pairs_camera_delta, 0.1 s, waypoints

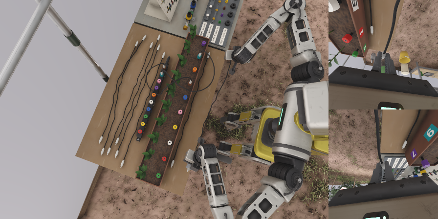R 379 -310 1073, 7 -29 95, -100 -5 6, 11. L 127 279 928, -22 53 82, 90 43 -4, 11. Base. Camera 1135, 0 -20 -98

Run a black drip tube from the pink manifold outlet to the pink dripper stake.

R: position x=-1 y=-6 z=-27 rotation rx=-3.1 ry=+0.6 rz=-2.6 grip=-10 | L: position x=+1 y=-18 z=-24 rotation rx=+3.9 ry=+0.5 rz=-0.9 grip=-11 | base forward=+0 left=+0 turn_left=+0.0
